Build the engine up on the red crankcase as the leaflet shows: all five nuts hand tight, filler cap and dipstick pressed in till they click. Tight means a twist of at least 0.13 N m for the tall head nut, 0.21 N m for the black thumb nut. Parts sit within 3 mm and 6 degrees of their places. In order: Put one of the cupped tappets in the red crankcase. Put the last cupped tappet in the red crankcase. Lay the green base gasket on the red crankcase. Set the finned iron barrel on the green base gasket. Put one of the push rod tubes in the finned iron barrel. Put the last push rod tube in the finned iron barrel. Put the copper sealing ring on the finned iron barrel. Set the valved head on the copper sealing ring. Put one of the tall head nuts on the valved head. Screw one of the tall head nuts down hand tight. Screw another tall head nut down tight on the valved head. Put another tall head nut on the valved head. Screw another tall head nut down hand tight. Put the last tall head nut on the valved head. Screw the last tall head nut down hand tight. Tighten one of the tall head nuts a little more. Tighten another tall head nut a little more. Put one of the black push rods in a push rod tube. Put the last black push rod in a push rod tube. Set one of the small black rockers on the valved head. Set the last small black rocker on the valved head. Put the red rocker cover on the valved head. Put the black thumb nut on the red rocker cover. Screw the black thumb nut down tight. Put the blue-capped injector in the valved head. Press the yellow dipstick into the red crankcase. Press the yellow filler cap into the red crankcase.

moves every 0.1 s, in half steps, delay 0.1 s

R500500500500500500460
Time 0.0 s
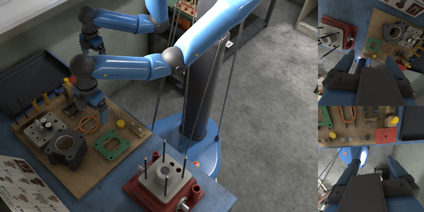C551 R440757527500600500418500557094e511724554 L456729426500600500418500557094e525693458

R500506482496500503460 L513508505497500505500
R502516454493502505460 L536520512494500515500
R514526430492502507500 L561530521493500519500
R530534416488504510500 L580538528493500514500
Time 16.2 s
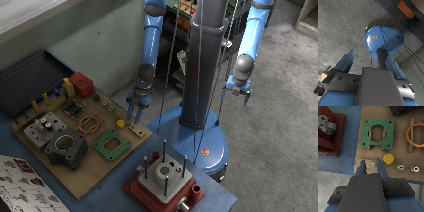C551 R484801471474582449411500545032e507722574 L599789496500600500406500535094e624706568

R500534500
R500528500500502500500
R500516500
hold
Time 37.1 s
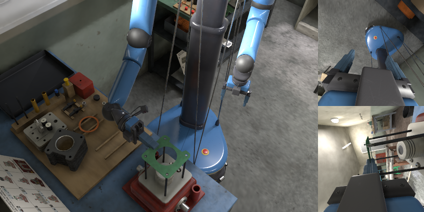C551 R511748405574500433500600500000e492716514 L599789495500600500406500535094e624706568

R502512501
hold
R500502500
hold
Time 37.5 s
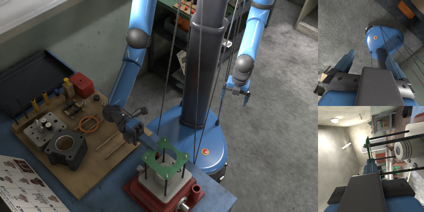C551 R511750405574500432500600500000e492715513 L599789495500600500406500535094e624706568

hold
hold
R500506500e500508500 L500508500e500508500
R500520500e500522500 L500520500e500522500
R500534500e502536501 L500534500e500536500
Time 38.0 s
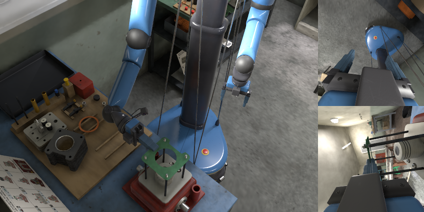C551 R511752405574500433500600500000e491717513 L599791496500600500406500535094e624708567

R500546500e499540497 L500546500e500542500
R500552500e498538495 L500552500e499544497
R500548500e498538495 L500548500e499542497
R500542500e500540500 L500542500e500540500
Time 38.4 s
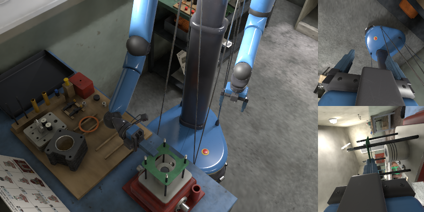C551 R511763405574500433500600500000e491726512 L599802495500600500406500535094e624717567

R499538502e501542503 L500538500e500540500
R499540502e500540500 L500540500e500540500
R500540500e500540500 L500538500e500540500
R500540500e502542501 L500538500e500540500
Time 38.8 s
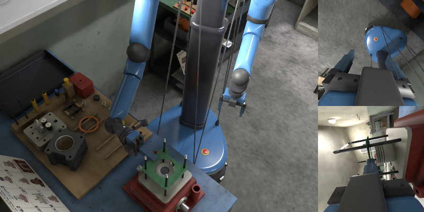C551 R511772405574500433500600500000e491735512 L599811495500600500406500535094e624726567

R500538500e501542503 L500540500e500540500
R500536500e501542503 L500536500e501540503
R500526500e504546509 L500526500e503538504
R502512501e503528508 L501512503
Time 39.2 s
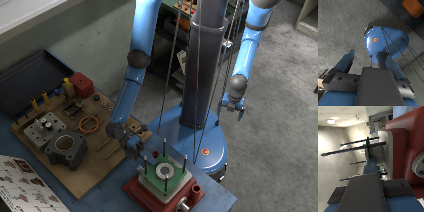C551 R511780405574500432500600500000e491744513 L599818495500600500406500535094e624735567

hold
R500498500 L500500500
hold
hold
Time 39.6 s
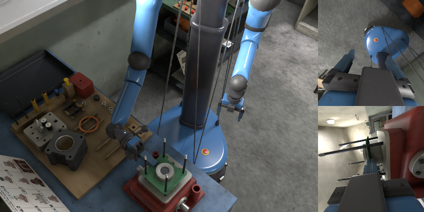C551 R511780405574500433500600500000e491745513 L599819496500600500406500535094e624735568

R500512500506500505500
R500524500512500511500
R500526500511500513500
R500522500510500512500
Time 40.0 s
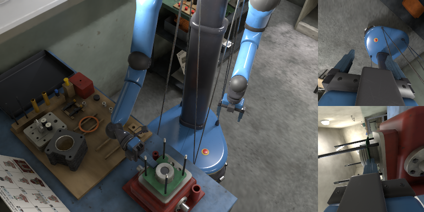C551 R511784405573509433493600507000e492746514 L599819496500600500406500535094e624735568

hold
hold
R500502500502500501500
hold
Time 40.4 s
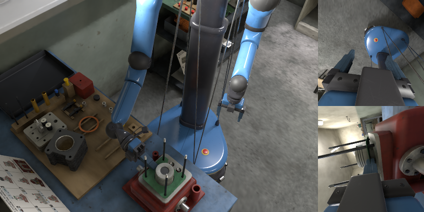C551 R511785405573513433490599509000e492746514 L599819495500600500406500535094e624735568

hold
R502500501500500500514
hold
hold
hold
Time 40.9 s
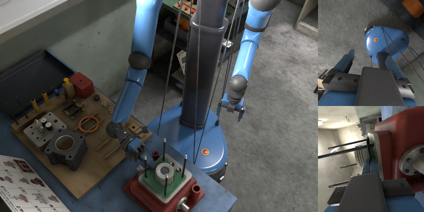C551 R511786405573514433490599510011e492746514 L599819496500600500406500535094e624735568

hold
hold
R486498513
R470496527
R463494533
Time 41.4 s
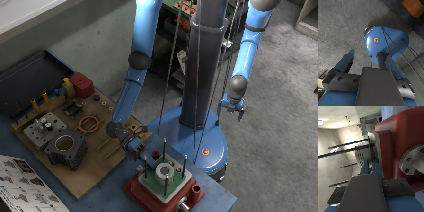C551 R510785406573514433490599510014e492746515 L599819495500600500406500535094e624735568

R464492531500502500500
R464494522508508497500
R460496511517516498520
R457498509522522496500
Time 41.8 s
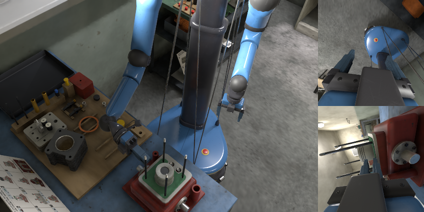C551 R501784413570516431491599515014e491749523 L599819496500600500406500535094e624735568

R452498509525524495500
R451498508527526496500
R448498509527526496500
R447498511527526496500
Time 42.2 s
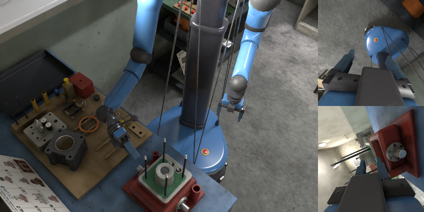C551 R492784414559527424497595532034e493751528 L599819496500600500406500535094e624735568

R450498510527524496500
R450500510527524496500
R449500512527526496500
R451500513527526496500
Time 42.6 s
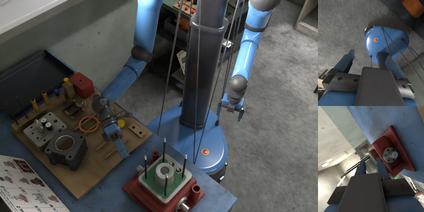C551 R479784416543544421509585552034e493752532 L599819496500600500406500535094e624735568

R451498513527526496500
R449498512526524498500
R449500512526524498500 L500500500
R450500514527526496500
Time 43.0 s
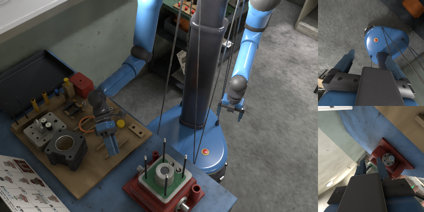C551 R467783419530559425522572565034e492752531 L599819496500600500406500535094e624735568

R450498514527526496500
R450496514527526496500
R451498515527524496500
R451498515527524496500
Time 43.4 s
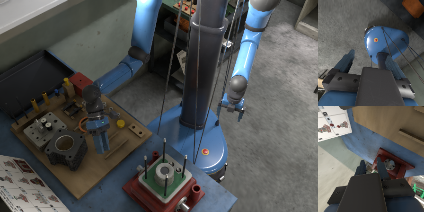C551 R458783422519571432536559572034e490751528 L599819496500600500406500535094e624735568

R451500517527526496500
R451498517527526496500
R451498517527524496500
R451496517527524496500
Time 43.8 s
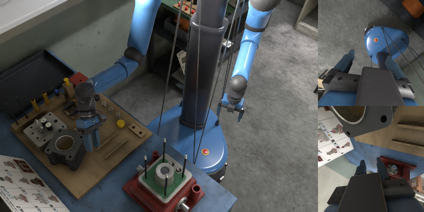C551 R445783425508584447554541574034e484747521 L599819496500600500406500535094e624735568

R452496518527526496500
R453496516527526496500
R453496516529524497500
R452496518529524497500
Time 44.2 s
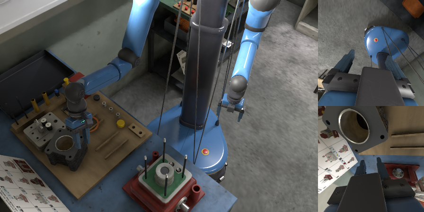C551 R436782429503592462567526569034e479743515 L599819496500600500406500535094e624735568

R452496518526524498500
R454494519526524498500
R454494519527526496500
R459498517527526496500
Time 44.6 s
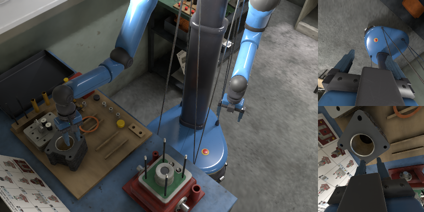C551 R425781432500598482579511560034e472736507 L599819495500600500406500535094e624735568

R465504516524522497500
R474516511516514499500
R483524507507508499500
R491522504
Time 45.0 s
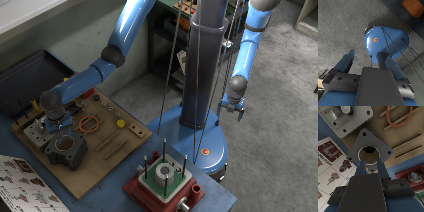C551 R417784436500600499588500547034e465727500 L599819495500600500406500535094e624735568

R497516501500500500500
R500510500
R500504500
R500502500
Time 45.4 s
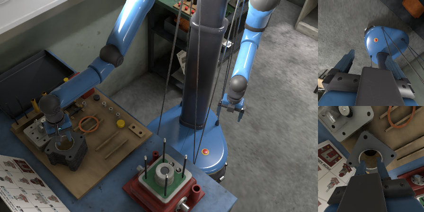C551 R416787436501600500589499546034e465727499 L599819496500600500406500535094e624735568

hold
R500500500
R500500500
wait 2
R500520500
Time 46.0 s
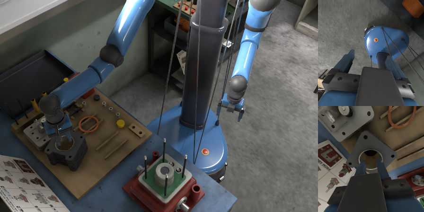C551 R416787436501600500589499546034e465727499 L599819496500600500406500535094e624736568

R501542498502498501500
R501544498
R499532497499500502540
R500522500499500502540
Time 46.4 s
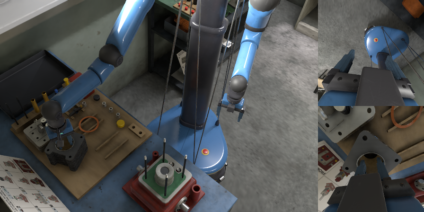C551 R416795435500600501588499547034e464726498 L599819495500600500406500535094e624736568

R500512500500500500540
R500504500500500500540
R502500501500500500540
R500500500500500500540
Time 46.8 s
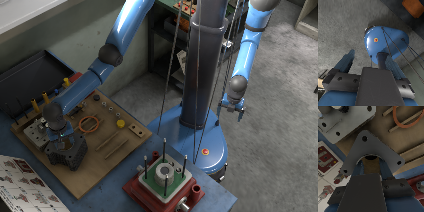C551 R416797435500600501588500547046e464725498 L599819496500600500406500535094e624735568

R500500500500500500540
R500500500500500500540
R500500500500500500540
R500500500500500500540
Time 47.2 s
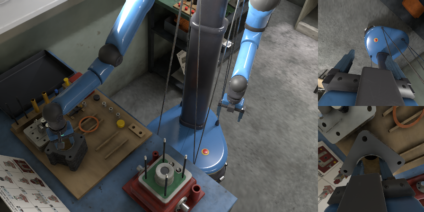C551 R416797435500600501588500547046e464725498 L599819496500600500406500535094e624736568

R500500500500500500540
R500500500500500500540
R500500500500500500540
R500500500500500500540
R500500500500500500540
R500500500500500500540
R500500500500500500540
R500500500500500500540
R500500500500500500540
R500500500500500500540
R500500500500500500540
R500500500500500500540
R500500500500500500540
R500500500500500500540
R500500500500500500540
R500488500500500500540
R502472501500500500540
R503456499500500500540
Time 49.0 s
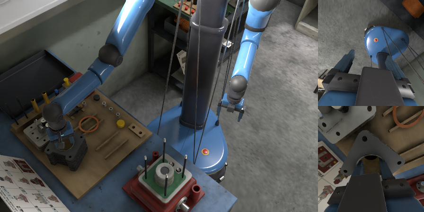C551 R416797435500600501588500547046e465727499 L599819495500600500406500535094e624736568

R506440497500500500540
R513430493499492502540
R521436490499484502540
R533448488499476502540
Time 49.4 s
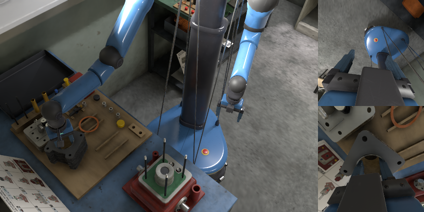C551 R418791435500600501586499550046e466728499 L599819495500600500406500535094e624736568

R541454485499470502540
R547456484500466500540
R548456482500466500540
R549454483499466502540
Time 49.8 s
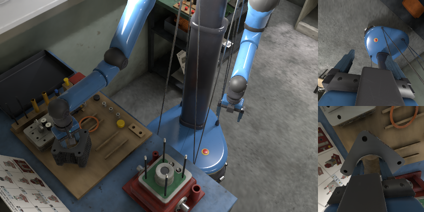C551 R426787431500600501572499569046e471730499 L599819495500600500406500535094e624735568

R551454484499466502540
R550454486500466500540
R549456483500466500540
R549456483499466502540
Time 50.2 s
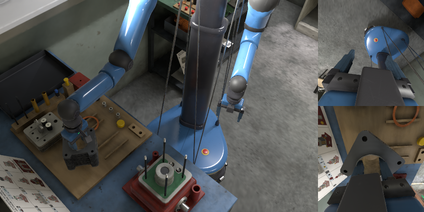C551 R437782428500600501551499586046e476731497 L599819495500600500406500535094e624735568

R549456483497466501540
R550456486500466500540
R550456486500466500540
R549454485499466502540
